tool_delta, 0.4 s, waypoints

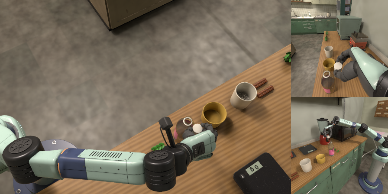R 154 798 273, 7 79 61, 99 -15 8, 24, tips 15 26 124, 24 65 126, 6 65 125, -10 42 56, -22 41 51. Camera 1019, 0 90 43, 100 0 0

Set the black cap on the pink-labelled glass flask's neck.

R516493512505500494486t501510498i499494499m500496499r500500500l500500500
